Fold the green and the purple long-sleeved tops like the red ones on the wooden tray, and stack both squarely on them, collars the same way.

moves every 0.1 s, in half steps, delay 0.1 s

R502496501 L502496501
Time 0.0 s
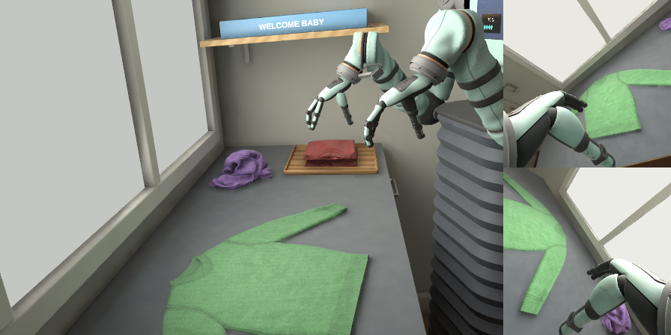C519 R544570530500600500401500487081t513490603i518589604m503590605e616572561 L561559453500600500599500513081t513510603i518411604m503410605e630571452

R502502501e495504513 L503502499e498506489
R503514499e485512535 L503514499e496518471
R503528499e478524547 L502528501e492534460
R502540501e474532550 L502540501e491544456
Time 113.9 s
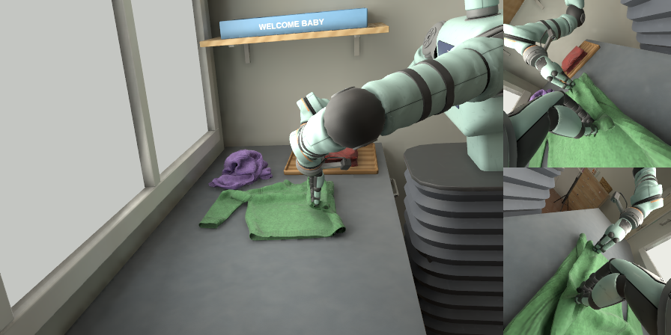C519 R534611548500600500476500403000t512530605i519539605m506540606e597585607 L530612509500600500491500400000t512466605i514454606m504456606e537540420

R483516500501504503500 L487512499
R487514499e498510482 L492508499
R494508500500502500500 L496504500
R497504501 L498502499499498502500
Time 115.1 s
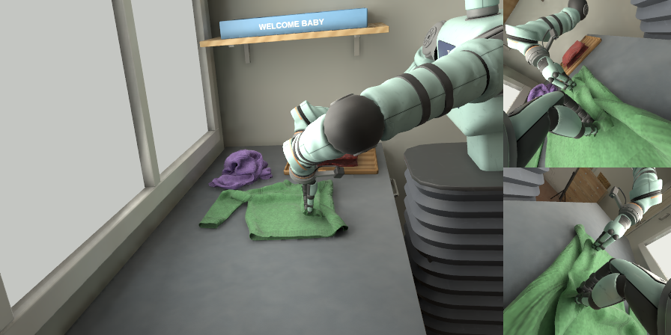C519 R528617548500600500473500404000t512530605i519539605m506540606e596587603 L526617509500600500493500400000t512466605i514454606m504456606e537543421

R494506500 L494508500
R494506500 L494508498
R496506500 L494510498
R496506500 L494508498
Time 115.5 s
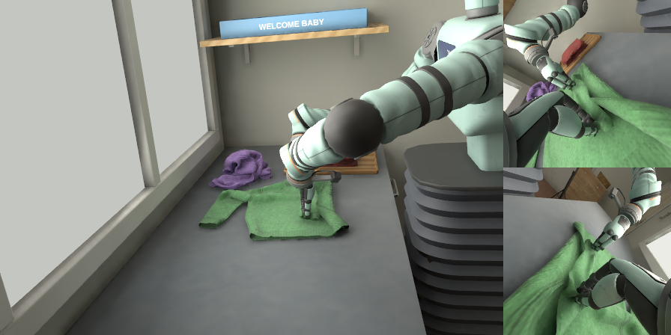C519 R527619548500600500473500404000t512530605i519539605m506540606e595587602 L524619509500600500493500400000t512466605i514454606m504456606e537545422

R496504500 L494506498
R496502499 L498504499
L500502500
R502498501
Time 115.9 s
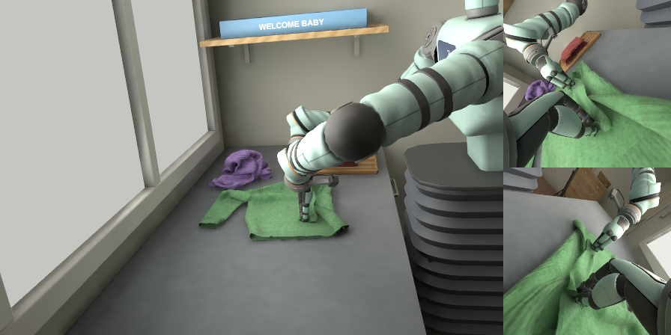C519 R525621548500600500473500404000t512530605i519539605m506540606e595588601 L523622509500600500493500400000t512466605i514454606m504456606e537546422

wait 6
Rt503524490 Lt503478490
Rt502516494i498495497m498498498 Lt502486494i503510496m500503497
Rt501501498i500510502m498509500 Lt501502498i503498499m499493500
Rt500492499i500513500m499513500 Lt501511499i503490500m499489500
Rt501490500i499517500m499515500 Lt500513500i501489500m499487500
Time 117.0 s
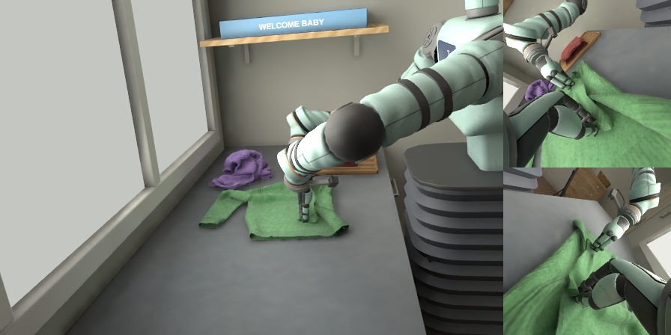C519 R526621548500600500473500404000t512531605i518542605m504542605e595588601 L523622509500600500493500400000t513466605i517454605m504455605e537546422

Rm500512500 Lt500512500i501490500m500491499
Ri499506500m500506500 Lt500505500i500496500m500496499
Li500499500
hold
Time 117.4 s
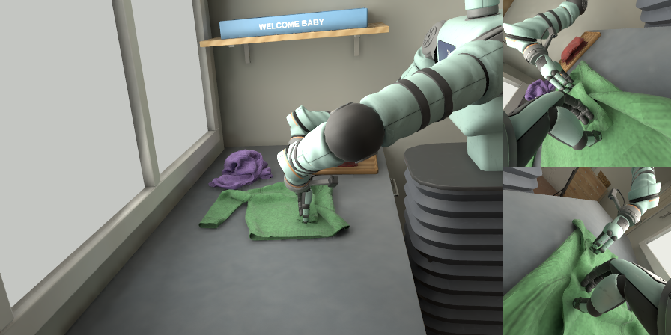C519 R526621548500600500473500404022t513522605i517557605m504557605e595588601 L523622509500600500493500400023t513478604i518443605m503443605e537546422

hold
L502496501
R502490501 L502488501
R501480503 L503480499
R502468505 L502470494
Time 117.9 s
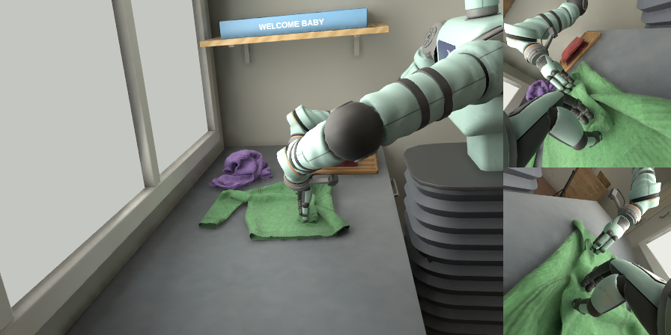C519 R526620548500600500473500404023t513522605i517557605m504557605e594587601 L523620509500600500493500400023t513478604i518443605m503443605e537546422

R504460506 L502460490
R501462509500502500500 L501460485500498500500
R498466512500506500500 L505466482500496500500
R494468515500510500500 L507472477500492500500
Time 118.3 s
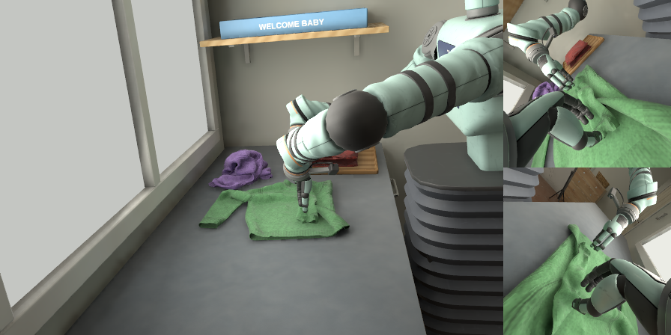C519 R525612550500600500472500404023t513522605i517557605m504557605e593584604 L523613506500600500494500400023t513478604i518443605m503443605e537541419

R489470517500512500500 L505472470500488500500
R486472520500516500500e494494504 L508474462500484500500
R483474523500520500500 L510476457500482500500
R480478524500524500500 L510480450500478500500
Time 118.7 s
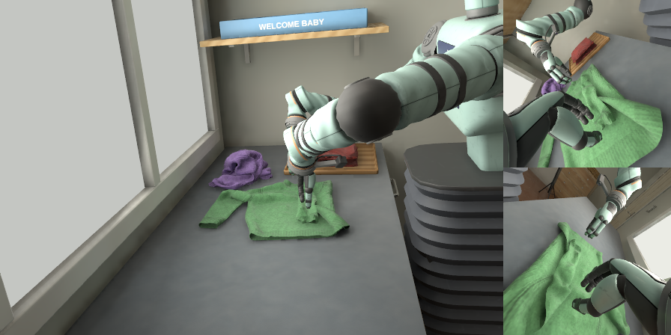C519 R522606554500600500461500408023t513522605i517557605m504557605e592582607 L524608499499600500505500400023t513478604i518443605m503443605e540536412

R476482525500528500500 L512482447500476500500
R472486528500530500500 L514486441501474498500
R474488529499530502500 L514490441499472497500
R481492523501524503500 L511494455498478499500
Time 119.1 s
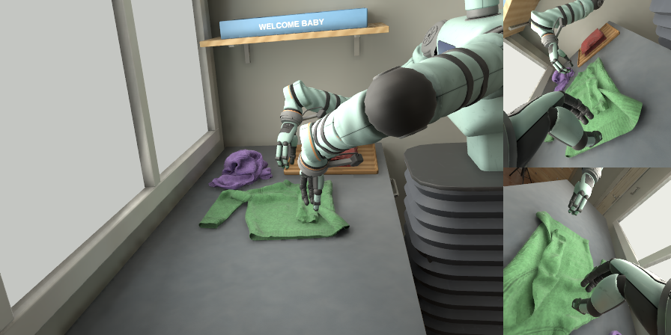C519 R516603560501600500442500418023t513522605i517557605m504557605e591580609 L526604486500600500524500403023t513478604i518443605m503443605e548531400

R488496515502514501500 L509496471500486500500
R493496508500506500500 L505498487
hold
R502498501
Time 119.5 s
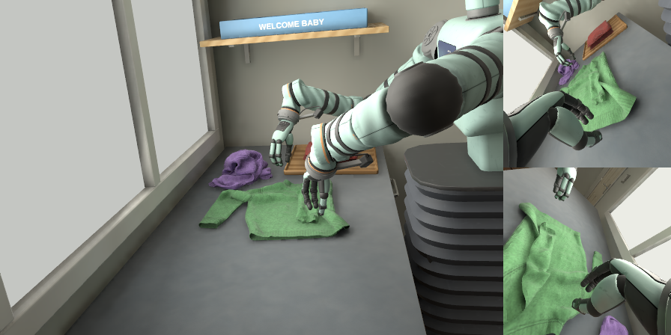C519 R514603563500600500435500424023t513522605i517557605m504557605e591580609 L527604481500600500533500406023t513478604i518443605m503443605e553530395

L502496501
hold
hold
hold
L506498502499496502500t500504500i500496500m500497500
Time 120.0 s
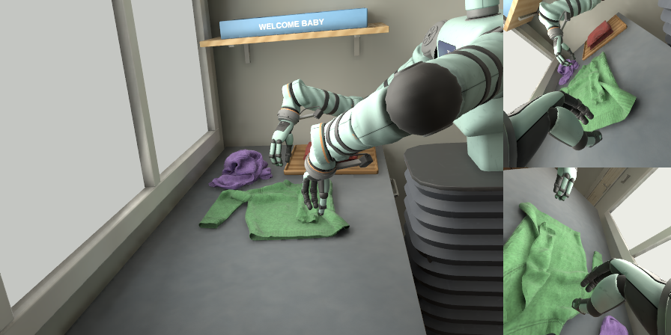C519 R514603563500600500435500424023t513522605i517557605m504557605e591580609 L527604481500600500533500405023t513478604i518443605m503443605e553530395

L509498505499492502500
L514500509500486500500i500497500
L519500512500478500500
L523502513500474500500
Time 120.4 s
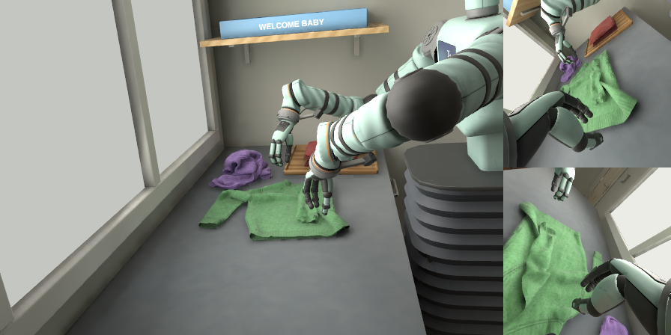C519 R514603563500600500435500424023t513522605i517557605m504557605e591580609 L529604482500600500540500409029t513482604i518439605m503440605e553532395

L524504516500472500500
L525508518500472500500e493536512
L523510517500472500500e492536516
L522510515500470500500
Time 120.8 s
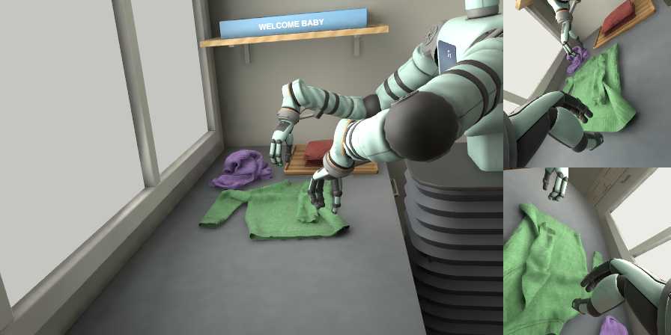C519 R514603563500600500435500424023t513522605i517557605m504557605e591580609 L534606486500600500559500419030t513482604i518439605m503440605e553539396

L522512515499470502500
L521514517499472502500
L521516517500472500500
L521518517500472500500
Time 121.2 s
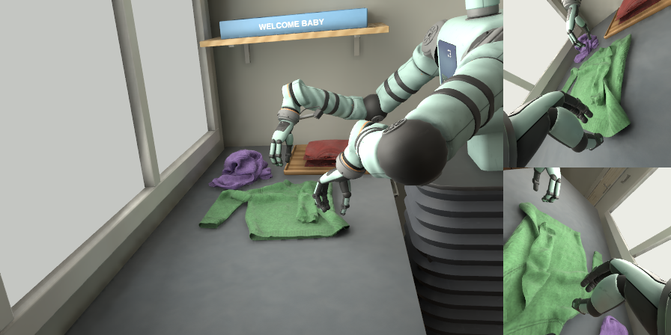C519 R514603563500600500435500424023t513522605i517557605m504557605e591580609 L538610489500600499575500434030t513482604i518439605m503440605e552549400

L521522517500472500500
L521530517500472500500
L520538516499474502500
L514540509499484502500e510544523
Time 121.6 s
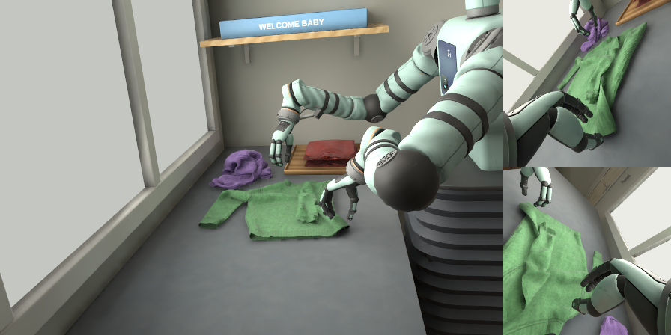C519 R514603563500600500435500424023t513522605i517557605m504557605e591580609 L542616493500600500588500452030t513482604i518439605m503440605e552562407

L506536502e507520509
L503526499e506510502
L501516498e502506501
L500506500e500502500
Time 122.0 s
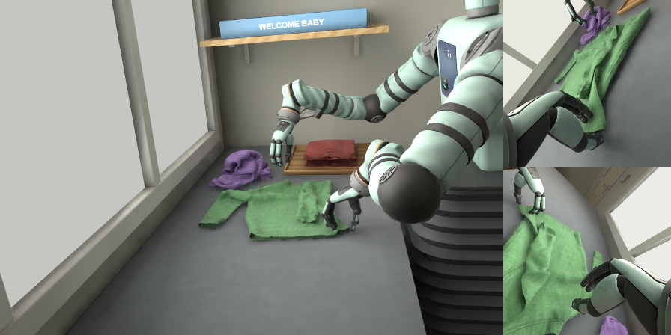C519 R514603563500600500435500424023t513522605i517557605m504557605e591580609 L543623494499600499590500456030t513482604i518440605m503440605e555569410

Lm500499501
hold
L503504499m500498501
Lt500498501i500501501m500501501
Lt500496500i500504500m500504500
Lt500495500
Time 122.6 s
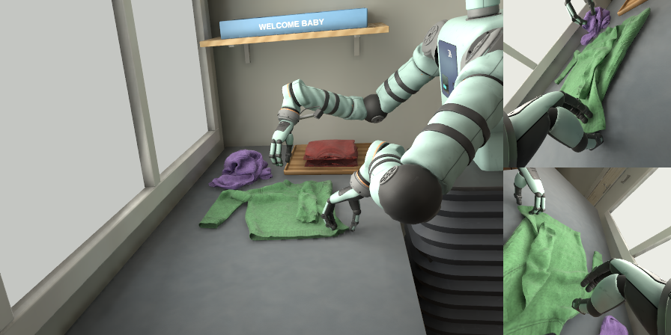C519 R514603563500600500435500424023t513522605i517557605m504557605e591580609 L543623494499600500590501456029t513482604i518440605m503441605e555569410

Lt500494500i500505500m500505500
hold
Lt500496500i500504500m500504500
Lt500495500i500504500m500504500
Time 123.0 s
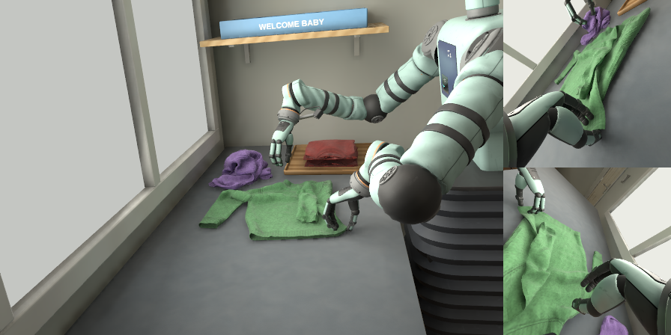C519 R514603563500600500435500424023t513522605i517557605m504557605e591580609 L543624494499600500590501456018t513476605i518445605m503445605e555569410

Li500504500m500504500
Lt500495500i500504500m500504500
Lt499495500i500504500m500504500
Lt499495500i500505500m500504500
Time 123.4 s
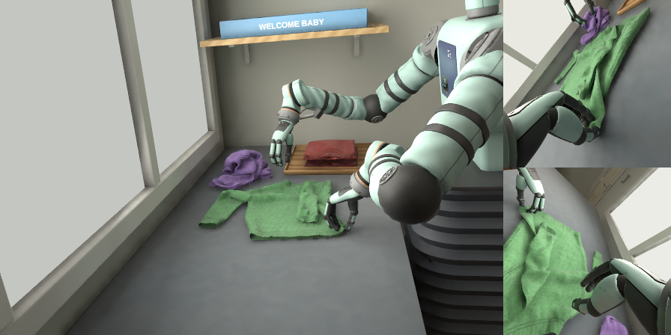C519 R514603563500600500435500424023t513522605i517557605m504557605e591580609 L543624494499600499590501456010t513472605i518448605m503449605e555569410

Lt500495500i500505500m500504500
Lt500494500m500505500
Lt500494500i500501499m500505500
Lt500493499m500505500
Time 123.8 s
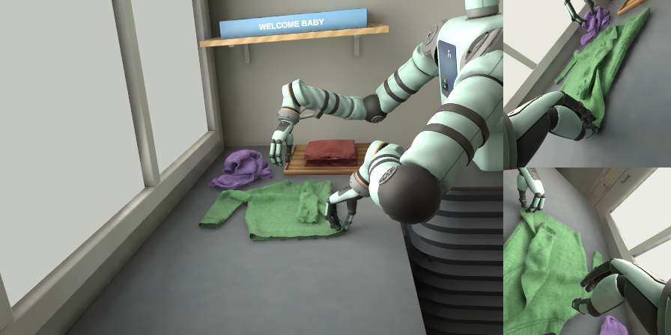C519 R514603563500600500435500424023t513522605i517557605m504557605e591580609 L543624494499600500590501456002t512466605i518450606m503453605e555569410

Lm500506500
Lt501493498i500505499m500502499
Lt502486494i499510497m500505497
L503504497501498498500t503479491i499515495m501507496
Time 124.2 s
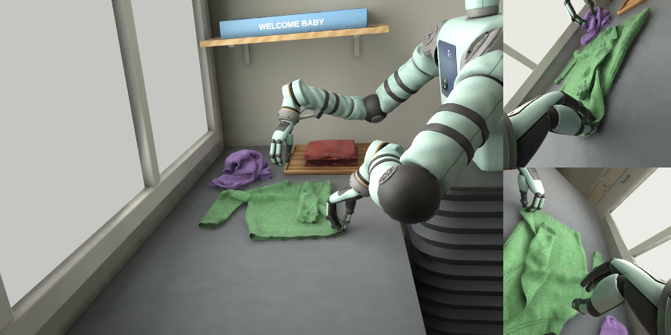C519 R514603563500600500435500424023t513522605i517557605m504557605e591580609 L543624494499600499590501456000t512464605i518451605m503454606e555569410

Lt503478490i499514494m501508496
hold
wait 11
L503500497
L503494497
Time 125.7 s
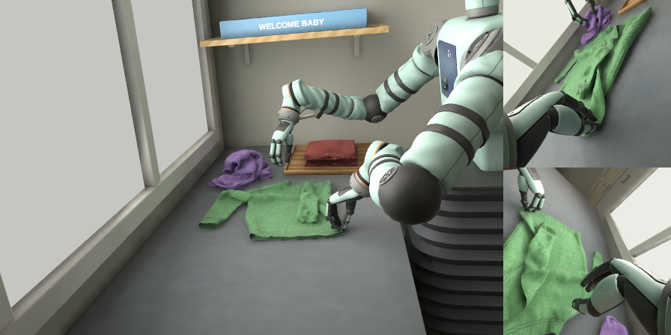C519 R514603563500600500435500424023t513522605i517557605m504557605e591580609 L543624494499600500590501457000t513462605i519454605m504454606e555569410

L501488496
L498480495
L495478496
L495480496
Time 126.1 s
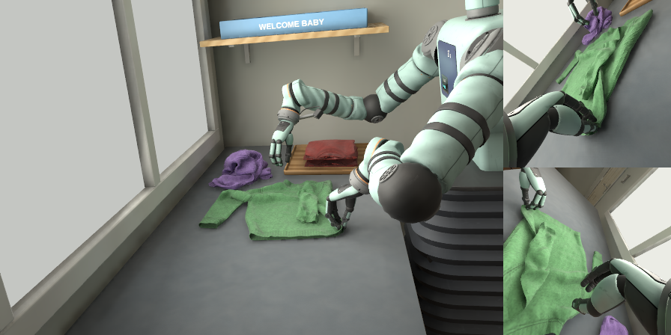C519 R514603563500600500435500424023t513522605i517557605m504557605e591580609 L543621493500600500590500457000t513462605i519454605m504454606e554568409

L492482493
L488484491500496500500
L486486491500492500500
L482486491500490500500
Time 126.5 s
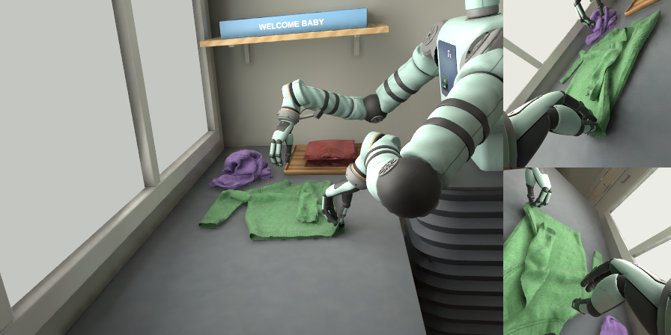C519 R514603563500600500435500424023t513522605i517557605m504557605e591580609 L540618492500600500591500459000t513462605i519454605m504454606e554565408

L480488490500490500500
L479492492499488502500e493490502
L479496494499488502500e492494503
L482500495500488500500
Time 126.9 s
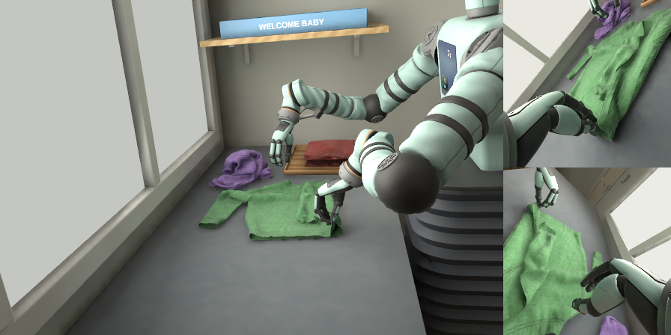C519 R514603563500600500435500424023t513522605i517557605m504557605e591580609 L536616490499600500594500467000t513462605i519454605m504454606e553563408

L484504496500488500500
L484508498500488500500
L484510498500488500500
L487510499499488502500
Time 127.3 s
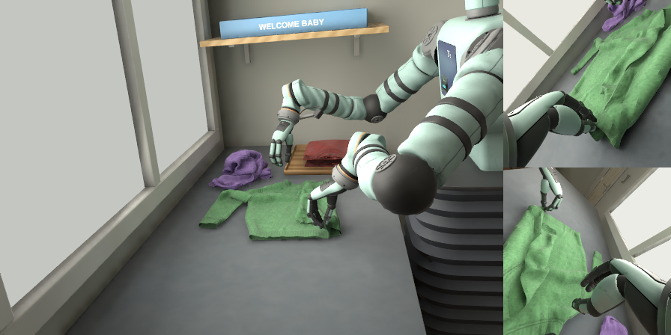C519 R514603563500600500435500424023t513522605i517557605m504557605e591580609 L531618489500600500597500475000t513462605i519454605m504454606e552564409

L492508499499490502500
L496506500
L498502499500498500500
hold
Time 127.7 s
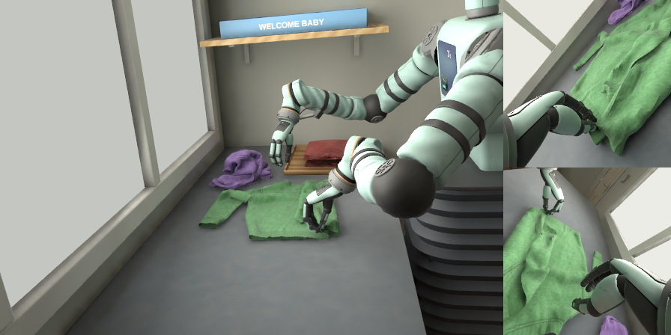C519 R514603563500600500435500424023t513522605i517557605m504557605e591580609 L529620489500600499598500481000t513462605i519454605m504454606e553566410

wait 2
L502496501
hold
L500498500
L497502501
L497504503
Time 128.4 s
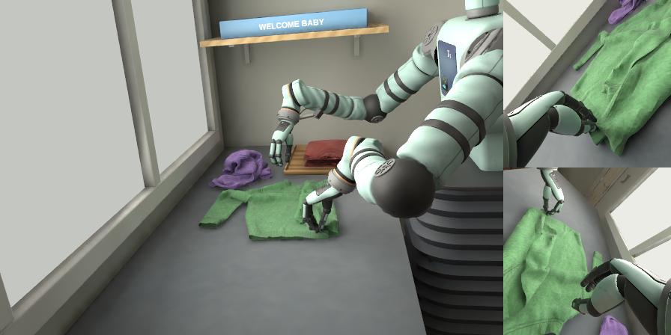C519 R514603563500600500435500424023t513522605i517557605m504557605e591580609 L529620489500600499598500481000t513462605i519454605m504454606e553566411

L497504503
L495504502
L497504503
L499502502
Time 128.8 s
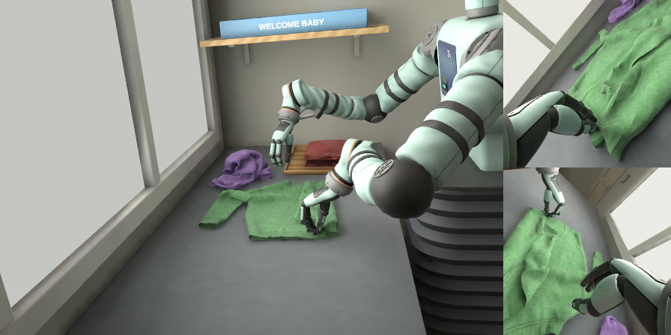C519 R514603563500600500435500424023t513522605i517557605m504557605e591580609 L528622490500600499598500481000t513462605i519454605m504454606e552567411

L500500500
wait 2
Lt502480491
Lt502487494i498507497m500504497
Lt501502498i498499499m500497499
Lt500513500i499493501m500492500
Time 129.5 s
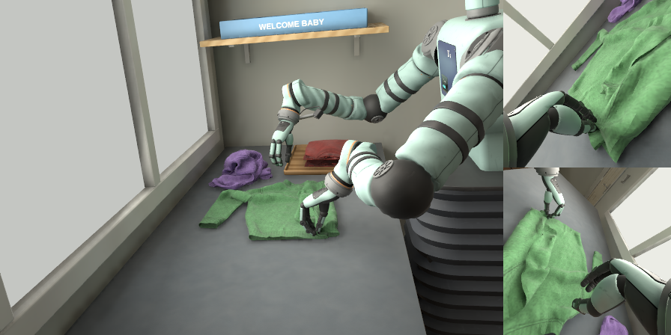C519 R514603563500600500435500424023t513522605i517557605m504557605e591580609 L527622490500600499598500481000t512462605i519454605m503454606e552567412

Lt501514500i499491501m500491500
Lt501513501
Lt500506500i500497500m500497500
Lt500502500
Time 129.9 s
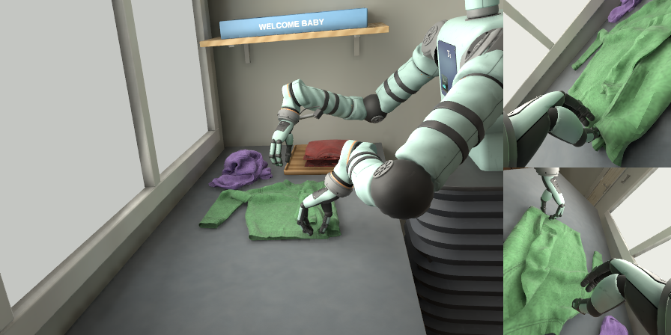C519 R514603563500600500435500424023t513522605i517557605m504557605e591580609 L527622490500600499598500481016t513475604i518446606m503446605e552567412

hold
hold
hold
L501490498t500499500
L499480497
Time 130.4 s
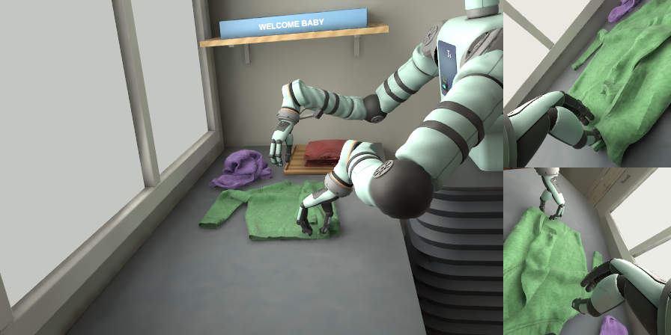C519 R514603563500600500435500424023t513522605i517557605m504557605e591580609 L527622490500600499598500481019t513477604i518445605m503445605e552567412

L494470498
L493462497e487474495
L488462493500502500500
L481464493500506500500
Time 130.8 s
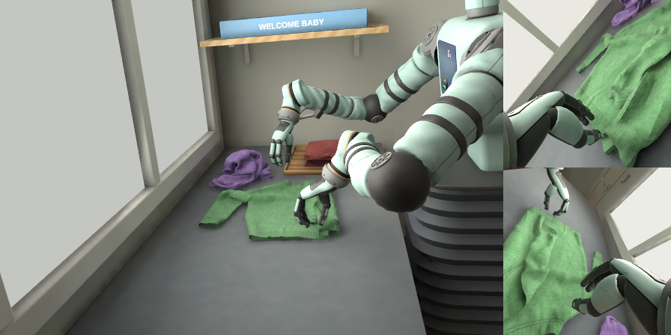C519 R514603563500600500435500424023t513522605i517557605m504557605e591580609 L526616489499600499598500481018t513476604i518445605m503445605e551564411

L478466491500510500500
L474468490500512500500
L470470489500516500500
L464472488500520500500
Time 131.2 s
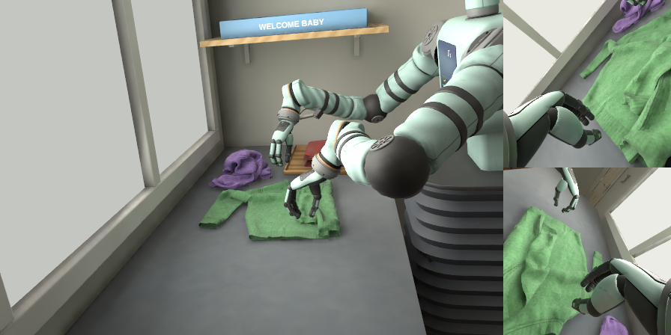C519 R514603563500600500435500424023t513522605i517557605m504557605e591580609 L520609487500600499596500473018t513476604i518445605m503445605e549557408

L459474489500524500500
L456476487500528500500
L454482487500530500500
L454484487502528501500
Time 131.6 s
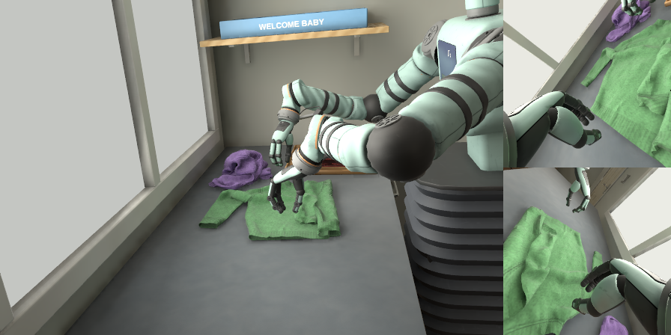C519 R514603563500600500435500424023t513522605i517557605m504557605e591580609 L510604485500600499589500455018t513476604i518445605m503445605e549548403

L462488488502522501500
L475492493500516500500
L491496496
hold
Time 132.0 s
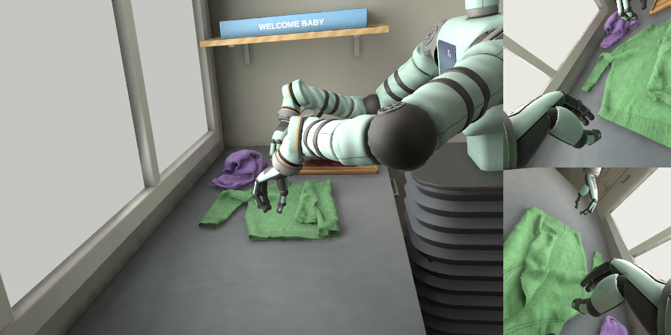C519 R514603563500600500435500424023t513522605i517557605m504557605e591580609 L503603482500600500581500442018t513476604i518445605m503445605e549543401

hold
hold
R496496499500504500500t500498500i500503500m500502500 L496498505500502500500t500503500i500497500m500497500
R487496499500508500500t500494500i500506500m500506500 L487498512500504500500t500506500i500494500m500494500
R477498500500512500500 L474496522499504502500
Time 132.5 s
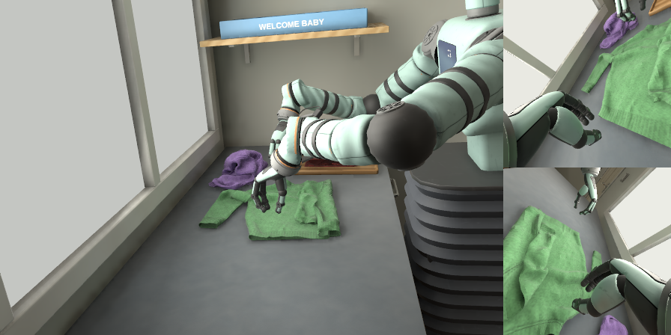C519 R513603563500600500433500425025t513521605i517558605m504558605e591580609 L502603483500600500581500441021t513477604i518444605m503444605e549543402

R467498496500516500500t500496500 L463496531499506502500
R457500494499520502500 L453500538500508500500
R451498494499524502500 L447502544502510501500
R451500494502522501500e466498466 L447502544502510501500
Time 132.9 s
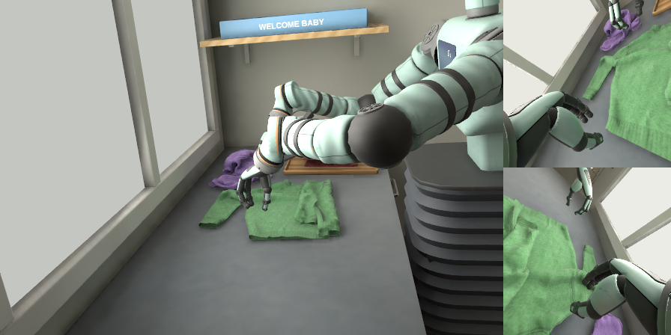C519 R504603562500600499424500435034t513516605i517563605m504563605e587579605 L492603491500600499577500437030t513481604i518439605m503439605e544545409

R451500494502520501500 L449502543501508503500
R453502493501520503500 L453504540499508502500
R455502494501518503500 L455504539499506502500
R456504492499516502500 L459508536501506503500
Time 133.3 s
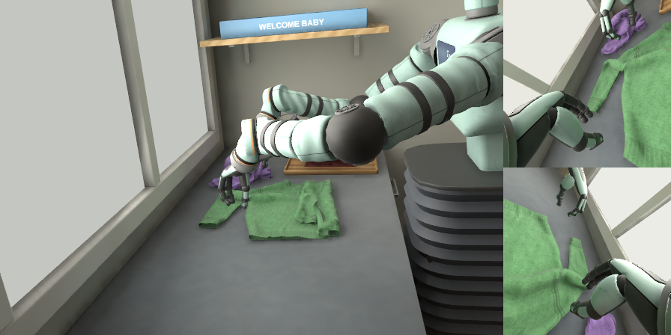C519 R493604560500600500415500448034t513516605i517563605m504563605e580577599 L481605500500600499573499432030t513482604i518439605m503439605e537547421

R458506493499514502500 L459508534502506501500
R460506493502512501500 L462510533500504500500
R460508491502510501500 L463510531499504502500
R462508492499508502500 L465512530
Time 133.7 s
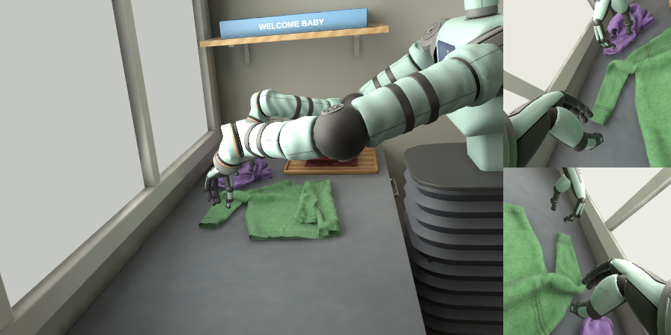C519 R483606559501600500410501457034t513516605i517563605m504563605e573574592 L471608507500600500570500429030t513482604i518439605m503439605e534549434

R463508490499506502500 L469514527
R463514490 L470518527
R465522491 L471524525501500503500
R469536490 L476532519
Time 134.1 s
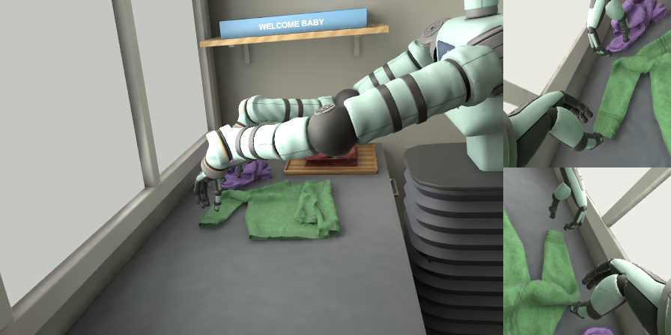C519 R474610557501600500409500460034t513516605i517563605m504563605e567569585 L463612514500600500569500428030t513482604i518439605m503439605e533552448

R477546493 L484540513
R491546496 L495540509
R501538498 L501532503
R504526500 L505520498
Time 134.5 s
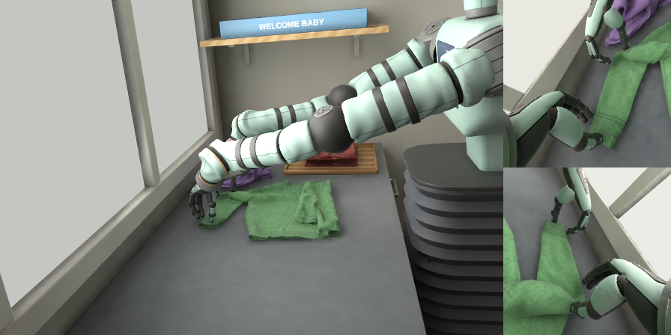C519 R469621555500600500409500459034t513516605i517563605m504563605e562564577 L459621516500600500569500428030t513482604i518439605m503439605e535555463

R506514500 L507510498
L509502499
R504500500
R504500500
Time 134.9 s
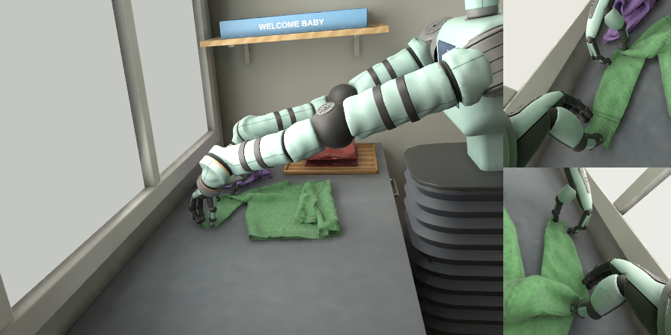C519 R469623555500600500409500459034t512517604i517563605m504563605e561563574 L459624517499600500569501428030t512481604i518439605m503439605e537555470

hold
hold
Rt501504500i500498500m500497500 Lt501498500i500503500m500503500
Rt501506500i500496500m500495500 Lt501496500i500506500m500505500
Rm500495500
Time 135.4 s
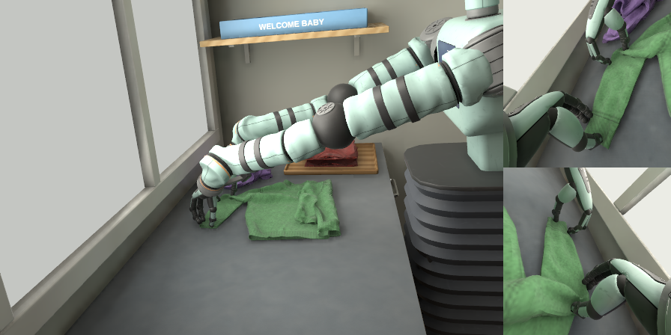C519 R469624555500600500409500459032t512517605i517562605m504562605e561563574 L459624517499600500569501428028t512481604i518440606m503440605e537555470

Ri500496500m500495500 Lt501496500i500506500m500505500
Rt500505500i500496500m500495500 Lt500496500i500506500m500505500
Rt500506500i500496500m500495500 Lt500496500i500506500m500505500
Ri500496500m500495500 Lt500495500i500507499m500505500
